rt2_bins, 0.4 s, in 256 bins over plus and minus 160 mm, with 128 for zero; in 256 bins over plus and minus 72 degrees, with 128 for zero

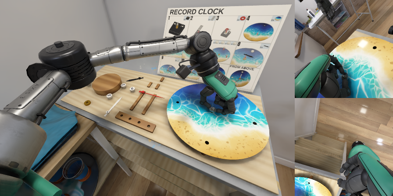R 338 -346 117, 40 82 -40, -17 -37 -92, 14, tips 15 32 125, 21 62 126, 4 62 126, -12 61 122, -28 64 109. L 495 -47 37, 0 0 -100, 32 95 0, 8, tips 18 -30 107, 18 -62 108, 6 -44 67, -10 -42 60, -21 -40 54. Base. Head 23 32. Camera 191 35 370, 62 33 -71, 38 -92 -10

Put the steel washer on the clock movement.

0 128 128 128 128 128 128 216 128 128 128 128 128 128 128 128 128 128 128 128 128 128 128 127 127 127 128 128 128 255 128 128 128 128 128 128 128 128 128 128 128 128 128 128 128 128 128 128 128 128
